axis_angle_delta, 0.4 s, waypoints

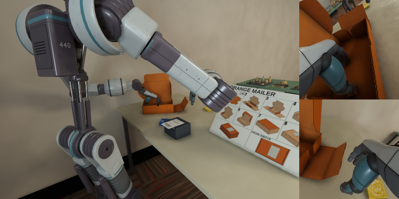R 730 -265 84, -6 18 -98, 95 32 0, 74, tips 21 11 153, 30 105 155, 6 105 155. L 639 50 22, 2 1 -100, -77 64 -1, 76, tips 20 -9 153, 29 -106 154, 6 -104 154. Base. Camera -433 -581 481, 82 50 -29, 50 -86 -9

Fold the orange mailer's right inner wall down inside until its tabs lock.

right position: 0.2 0.4 -2.2; rotation: -0.71 0.02 0.70 0.2; gripper: 7.4; thumb: 0.0 0.0 0.0; index: 0.0 0.0 0.0; middle: 0.0 0.0 0.0
left position: -0.4 0.2 -2.2; rotation: 0.61 0.63 -0.48 0.7; gripper: 7.2; thumb: 0.1 -0.3 0.1; index: 0.1 0.2 0.0; middle: 0.0 -0.1 0.1
base: 0.0 0.0 0.0
